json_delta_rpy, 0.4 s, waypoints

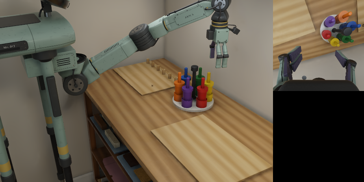R 770 -308 256, 0 0 -100, 33 95 0, 100. Base. Camera -53 -1269 747, 37 81 -45, 90 -43 -3

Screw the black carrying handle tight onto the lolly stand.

{"done": true}
